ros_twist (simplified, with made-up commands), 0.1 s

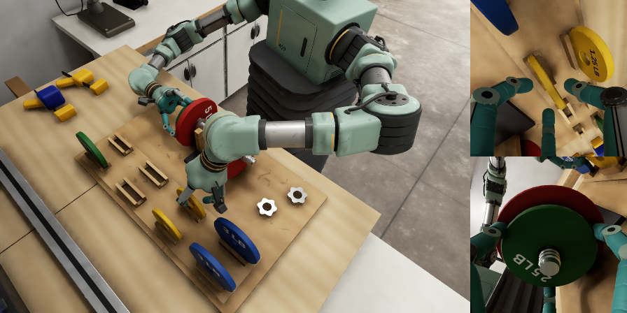R 492 7 105, -26 97 -1, 0 -1 -100, 113, tips 0 -64 147, 55 35 147, -54 34 147. L 611 252 112, 31 -18 -94, 92 31 24, 46, tips 0 31 147, 27 -15 147, -26 -16 146. Base. Camera 720 585 738, -33 -49 -81, -83 55 1

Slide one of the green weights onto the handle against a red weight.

right_twist: {linear: {x: -0.011, y: 0.049, z: 0.003}, angular: {x: 0.00, y: 0.00, z: 0.00}}
right_gripper: {position: 0.098}
right_thumb: {thumb_x: 0.000, thumb_y: 0.000, thumb_z: 0.000}
right_index: {index_x: 0.000, index_y: 0.000, index_z: 0.000}
right_middle: {middle_x: 0.000, middle_y: 0.000, middle_z: 0.000}
left_twist: {linear: {x: 0.006, y: -0.023, z: -0.093}, angular: {x: 0.00, y: 0.00, z: 0.00}}
left_gripper: {position: 0.036}
left_thumb: {thumb_x: 0.000, thumb_y: 0.000, thumb_z: 0.000}
left_index: {index_x: 0.000, index_y: 0.000, index_z: 0.000}
left_middle: {middle_x: 0.000, middle_y: 0.000, middle_z: 0.000}
cmd_vel: {linear: {x: 0.000, y: 0.000}, angular: {z: 0.00}}
